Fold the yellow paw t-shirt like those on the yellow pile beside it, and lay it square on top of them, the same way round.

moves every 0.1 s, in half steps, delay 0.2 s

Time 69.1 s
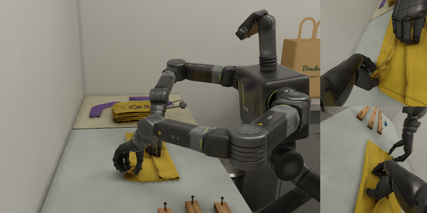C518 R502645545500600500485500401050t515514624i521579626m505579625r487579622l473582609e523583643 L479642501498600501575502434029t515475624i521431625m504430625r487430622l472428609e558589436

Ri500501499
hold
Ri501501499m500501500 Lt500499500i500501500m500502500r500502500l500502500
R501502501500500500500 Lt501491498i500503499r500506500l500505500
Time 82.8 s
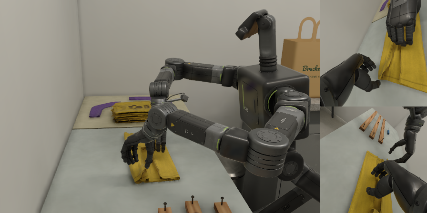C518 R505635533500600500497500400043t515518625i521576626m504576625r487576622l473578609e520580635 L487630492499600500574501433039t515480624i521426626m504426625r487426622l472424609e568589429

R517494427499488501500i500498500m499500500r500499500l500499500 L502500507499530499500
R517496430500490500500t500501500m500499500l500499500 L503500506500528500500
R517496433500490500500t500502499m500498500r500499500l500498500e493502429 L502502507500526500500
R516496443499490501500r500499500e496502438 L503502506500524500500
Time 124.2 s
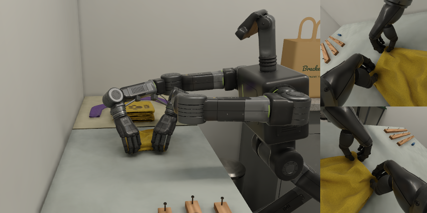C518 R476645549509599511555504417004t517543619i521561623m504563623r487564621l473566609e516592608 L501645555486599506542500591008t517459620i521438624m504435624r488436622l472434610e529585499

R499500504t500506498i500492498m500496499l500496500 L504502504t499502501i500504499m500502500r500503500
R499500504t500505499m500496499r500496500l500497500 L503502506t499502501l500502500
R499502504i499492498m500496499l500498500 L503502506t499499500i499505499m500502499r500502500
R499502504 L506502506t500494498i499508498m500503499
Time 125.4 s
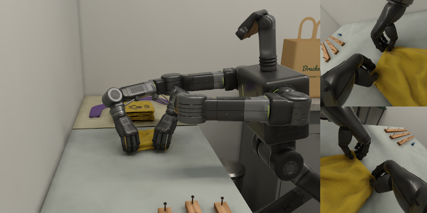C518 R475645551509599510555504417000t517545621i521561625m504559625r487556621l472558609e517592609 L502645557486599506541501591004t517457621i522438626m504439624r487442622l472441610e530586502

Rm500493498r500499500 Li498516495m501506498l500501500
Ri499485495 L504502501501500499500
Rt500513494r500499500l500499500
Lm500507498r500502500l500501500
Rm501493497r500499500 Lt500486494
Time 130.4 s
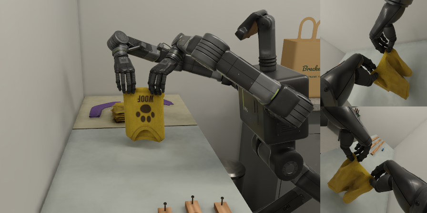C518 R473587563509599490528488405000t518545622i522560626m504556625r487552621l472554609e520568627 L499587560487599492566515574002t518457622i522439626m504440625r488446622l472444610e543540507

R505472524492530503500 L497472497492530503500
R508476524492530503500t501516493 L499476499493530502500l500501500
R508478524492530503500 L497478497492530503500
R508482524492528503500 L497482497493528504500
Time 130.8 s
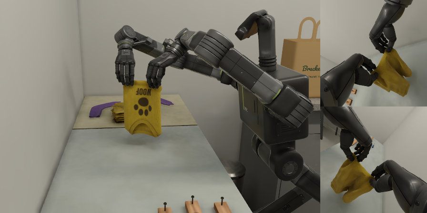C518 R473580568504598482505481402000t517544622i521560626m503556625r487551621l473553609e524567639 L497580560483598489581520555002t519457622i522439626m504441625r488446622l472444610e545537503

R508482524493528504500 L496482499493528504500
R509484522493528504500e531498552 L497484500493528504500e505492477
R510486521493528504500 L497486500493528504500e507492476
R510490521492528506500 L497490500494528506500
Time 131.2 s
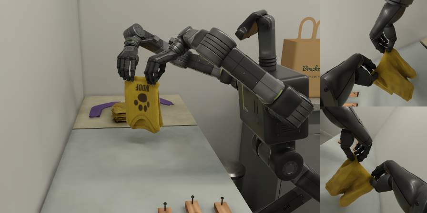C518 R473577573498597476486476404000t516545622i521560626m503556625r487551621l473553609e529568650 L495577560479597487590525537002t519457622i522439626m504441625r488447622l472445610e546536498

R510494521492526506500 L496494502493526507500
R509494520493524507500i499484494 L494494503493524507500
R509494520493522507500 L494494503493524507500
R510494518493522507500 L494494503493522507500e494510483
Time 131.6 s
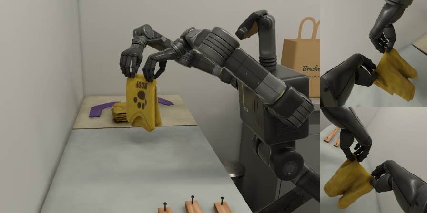C518 R475575577489595472469470410000t516545622i521560626m503556625r487551621l473553609e536568660 L494575560472595487594530518002t519457622i522439626m504441625r488447622l472445610e547535493

R510496518493522507500 L497496503493520507500
R510496515494520506500 L497496503494520506500
R510496515496518507500 L497498503496520507500
R509496514496516507500 L496496502496518507500
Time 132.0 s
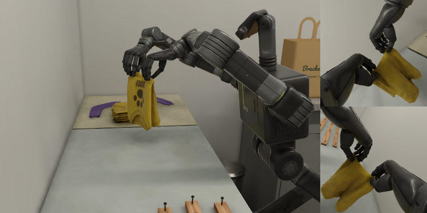C518 R476575581480593470457464417000t516545622i521560626m503556625r487551621l473553609e542569667 L492575562466593487594535502002t520457622i522439626m504441625r488447622l472445610e546536490

R507496513496516507500 L497498503496514507500
R509498511496514507500 L497498503496512507500
R509496508497510506500 L499498504497512506500t498485493
R506498506497506503500 L500496500499508504500
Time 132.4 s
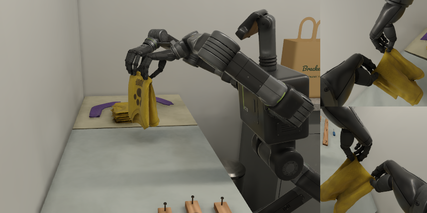C518 R477574584472591470450459424000t516545622i521560626m503556625r487551621l473553609e547570672 L491574563460591488592539490002t520457622i522439626m504441625r488447622l472445610e546537487

R503496500
Li498517494
L501498499
hold
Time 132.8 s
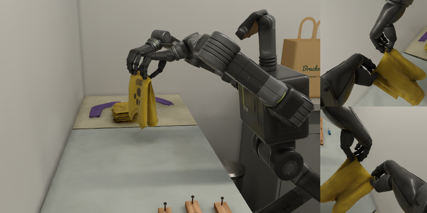C518 R477574585469590469448457426000t516545622i521560626m503556625r487551621l473553609e550571674 L490574563457590489590541485002t520456622i522439626m504441625r488447622l472445610e546537485

Lr500501500
Lm500506497
hold
hold
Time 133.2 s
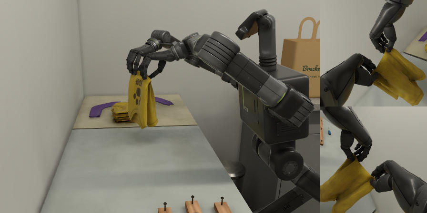C518 R477574586469590469448457426000t516545622i521560626m503556625r487551621l473553609e550571674 L490574563458590489590541485002t520456622i522439626m504441625r488447622l472445610e545537486

hold
hold
hold
hold
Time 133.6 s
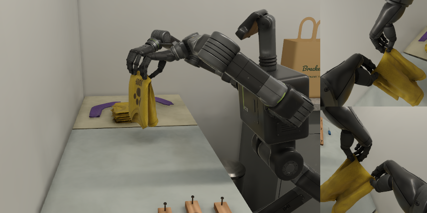C518 R477574585469590469448457426000t516545622i521560626m503556625r487551621l473553609e550571674 L490574563458590489590541485002t520456622i522439626m504441625r488448622l472445610e545537486

hold
B500499498
B502494488
B506487471
B509478453
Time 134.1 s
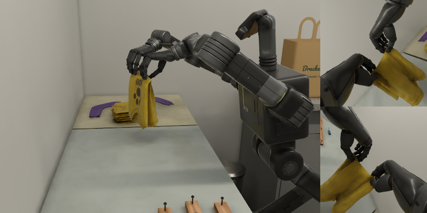C518 R477574586469590470448457426000t516545622i521560626m503556625r487551621l473553609e550571674 L490574564457590489590541485002t520456622i522439626m504441625r488448622l472445610e545537486

B511472441
B512468434
B513467432
B512469435
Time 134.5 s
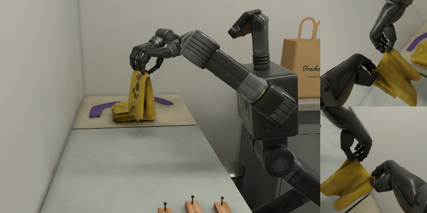C518 R478574614465590474438457434000t516545622i521559626m503556625r487551621l473553609e560571688 L488575590457590495587541473001t520456622i522439626m504441625r488448622l472445610e534537502

L506496494t498485493 B510475446
B507482460
Rr500499500 B504490479
hold
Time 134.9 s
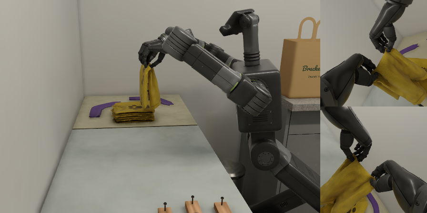C518 R484575647462590479428457445000t516545622i521559626m503556625r487551621l473553609e580571709 L490575622456590502582541459001t520456622i522439626m504442625r488448622l472445610e520537531

hold
hold
hold
hold
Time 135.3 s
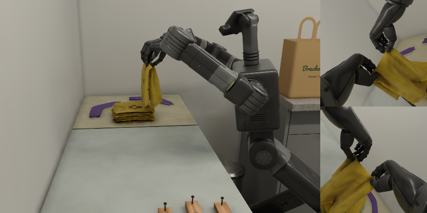C518 R486574653461590481427457447000t516545622i521559626m503556625r487550621l473553609e584570713 L491574627456590504580541457001t520456622i522439626m504442625r488448622l472445610e517537536

hold
hold
hold
hold
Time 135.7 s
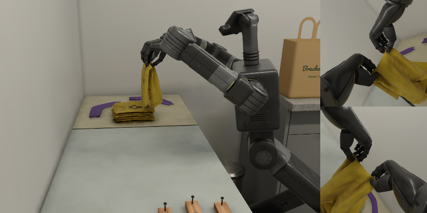C518 R486574654461590481426457448000t516545622i521559626m503556625r487550621l473553609e584571713 L491574628456590504580541456001t520456622i522439626m504442625r488448622l472445610e518537537

hold
hold
hold
hold
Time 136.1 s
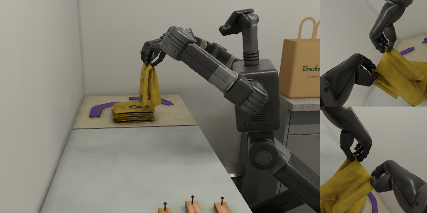C518 R486574653461590481426457447000t516545622i521559626m503556625r487550621l473553609e584571713 L491574628456590504580541456001t520456622i522439626m504442625r488448622l472445610e517537537

hold
hold
hold
hold
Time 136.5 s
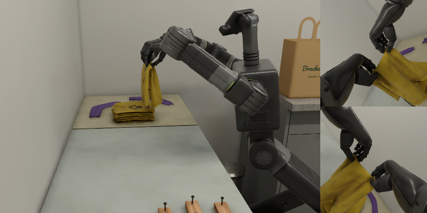C518 R486574653461590481426457448000t516545622i521559626m503556625r487550621l473553609e584571713 L491574628456590504580541456001t520456622i522439626m504442625r488448622l472445610e518537537

hold
hold
hold
hold
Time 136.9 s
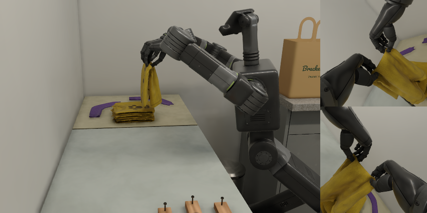C518 R486574653461590481426457448000t516545622i521559626m503556625r487550621l473553609e584571713 L491574628456590504580541456001t520456622i522439626m504442625r488448622l472445610e517537537

hold
hold
hold
hold
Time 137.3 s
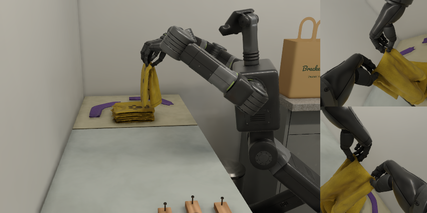C518 R486574653461590481426457448000t516545622i521559626m503556625r487550621l473553609e584571713 L491574628456590504580541456001t520456622i522439626m504442625r488448622l472445610e517537537

hold
hold
hold
hold
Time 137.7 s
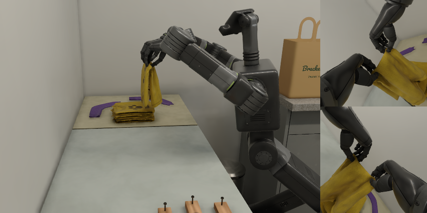C518 R486574653461590481426457448000t516545622i521559626m503556625r487550621l473553609e584571713 L491574628456590504580541456001t520456622i522439626m504442625r488448622l472445610e517537537

hold
hold
hold
hold
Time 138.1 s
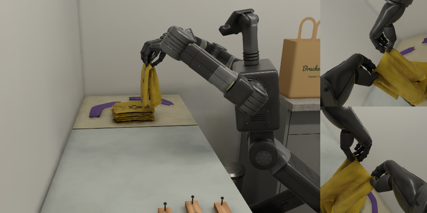C518 R486574653461590481426457448000t516545622i521559626m503556625r487550621l473553609e584571713 L491574628456590504580541456001t520456622i522439626m504442625r488448622l472445610e517537537

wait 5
R492494500 L493494502
R483492503500500503500 L482490505500500503500
R473490508 L473488508
R469488509500500506500 L469488509499498504500
R466486509 L466488509499498504500
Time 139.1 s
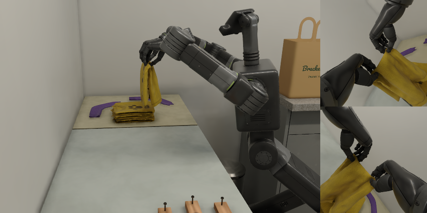C518 R484574654460590481427456447000t516545622i521559626m503556625r487550621l473553609e583571712 L489573629455589504580542456001t520456622i522439626m504442625r488448622l472445610e517538537

R463488509500500506500 L465490511499500504500
R458490509500500506500 L459492511500500506500
R454494511499500507500 L455494509500500506500e499506513
R451496511497500506500 L452496510500500506500
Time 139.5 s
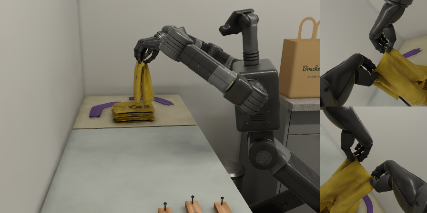C518 R476572657457588481428454447000t516545622i521559626m503556625r487550621l473553609e578571711 L482572632453588503579543456001t520456622i522439626m504442625r488448622l472445610e517539539

R449498512499500507500e470498485 L451496511499500507500
R448496511499500507500e469502484 L447498512499500507500
R447496512499500507500e461502480 L447496512499500507500
R445500511500500506500 L444498510500500506500
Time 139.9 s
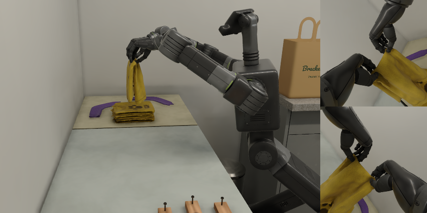C518 R466571660454586480430451448000t516545622i521559626m503556625r487550621l473553609e572571708 L471571635450586501577546456001t520456622i522439626m504442625r488448622l472445610e516540542

R441496510500500506500 L442496508502500507500
R444500504500500506500 L444500504500500506500
R443498498499502507500 L443498498499500507500
R445498494 L443500493
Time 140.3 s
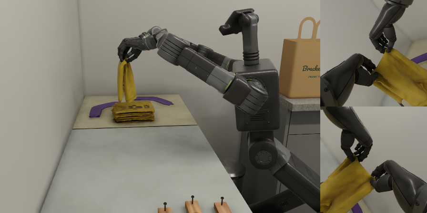C518 R454571662451585479432448448000t516545622i521559626m503556625r487550621l473553609e564572703 L459571637447584501576549456001t520456622i522439626m504442625r488448622l472445610e515544546

R443500490499502504500 L443502490500500506500
R442504486500500506500 L442506486500500506500e492520506
R443510484500500506500 L443510484e493518507
R450514486 L450512486500502503500
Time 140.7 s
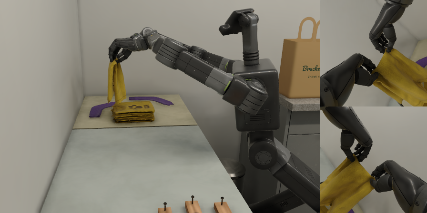C518 R442572661448583478434445449000t516545622i521559626m503556625r487550621l473553609e554573696 L447572636444583500574551456001t520456621i522439626m504442625r488448622l472445610e513548548

R459514488500500503500 L460514487500502503500
R469516489 L467516488500500503500
R476520491 L476520491
R481526493 L481528493
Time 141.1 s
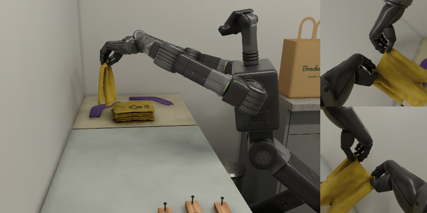C518 R432575659447582478435444448000t516545622i521559626m503556625r487550621l473553609e545574687 L437575634442582500573552455001t520456621i522439626m504442625r488448622l472445610e512552548

R486530495 L487530493
R490530496 L490532493
R494526494 L494526494
R500516497e497504497 L498516496
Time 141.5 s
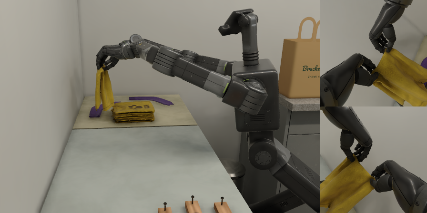C518 R428581658446581478435444448000t516545622i521559626m503556625r487550621l473553609e542577683 L433581633442581500573552455001t520456621i522439626m504442625r488448622l472445610e510556548

L500504497
hold
R503496497
L503498497
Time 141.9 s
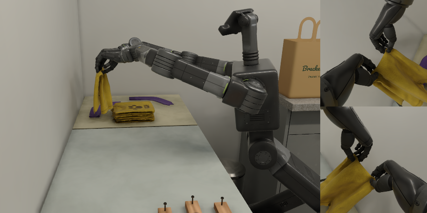C518 R427584658446581478436444448000t516545622i521559626m503556625r487550621l473553609e542578683 L432584633442581500573552455001t520456621i522439626m504442625r488448622l472445610e509558548

hold
hold
hold
hold
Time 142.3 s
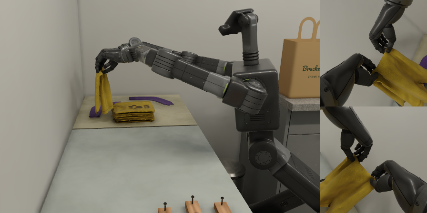C518 R427584658446581478435444448000t516545622i521559626m503556625r487550621l473553609e542578683 L432584633442581500573552455001t520456621i522439626m504442625r488448622l472445610e509558548

hold
hold
hold
hold
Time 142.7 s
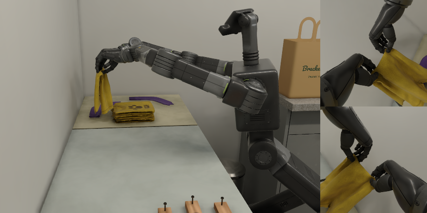C518 R427584658446581478435444448000t516545622i521559626m503556625r487550621l473553609e542578683 L432584633442581500573552455001t520456621i522439626m504442625r488448622l472445610e509558548

hold
hold
hold
hold
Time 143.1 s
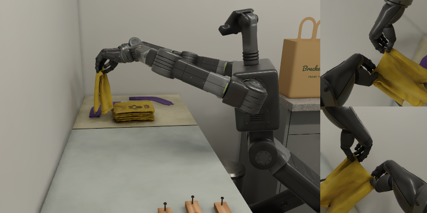C518 R427584658446581478435444448000t516545622i521559626m503556625r487550621l473553609e542578683 L432584633442581500573552455001t520456621i522439626m504442625r488448622l472445610e509558548

hold
hold
hold
hold
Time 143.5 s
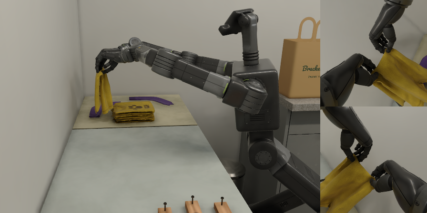C518 R427584658446581478435444448000t516545622i521559626m503556625r487550621l473553609e542578683 L432584633442581500573552455001t520456621i522439626m504442625r488448622l472445610e509558548

hold
hold
hold
hold
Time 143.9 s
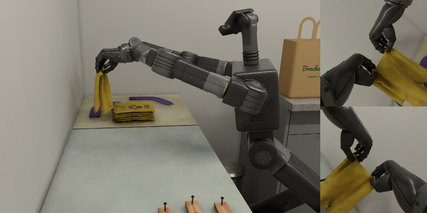C518 R427584658446581478435444448000t516545622i521559626m503556625r487550621l473553609e542578683 L432584633442581500573552455001t520456621i522439626m504442625r488448622l472445610e509558548

hold
R507506498 L507506498
R513514501 L511516500
R518522504500502500500 L517524502
R521522504 L521522504e500502500
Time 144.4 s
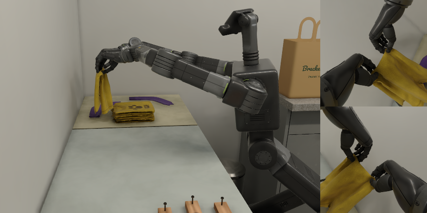C518 R427585658446581478436444448000t516545622i521559626m503556625r487550621l473553609e542578683 L432585633442581500573552455001t520456621i522439626m504442625r488448622l472445610e509558548

R527520504 L527520504
R533514506 L531514505
R540506508 L538508506
R547508506 L547508506
